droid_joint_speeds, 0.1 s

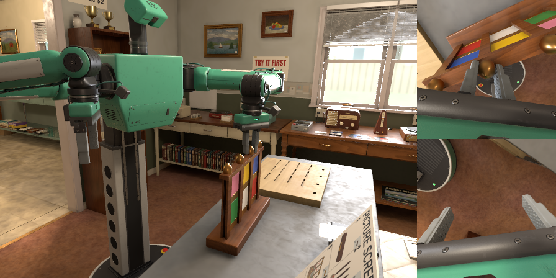R joints 101 81 -90 123 -83 98 -12, 436 -411 320, 0 0 -100, 82 -58 0, 110. L joints 89 26 -89 97 90 -91 54, 580 65 253, 0 0 -100, -29 -96 0, 25. Torso joints 722. Base. Camera 1106 -704 527, -66 71 -25, 73 68 1

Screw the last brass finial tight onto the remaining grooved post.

[0.00, 0.00, 0.00, 0.00, 0.00, 0.00, 0.01, 0.00, -0.01, 0.02, 0.02, 0.03, -0.01, -0.02, -2.07, 1.00, -0.001, 0.000, 0.000, 0.00]
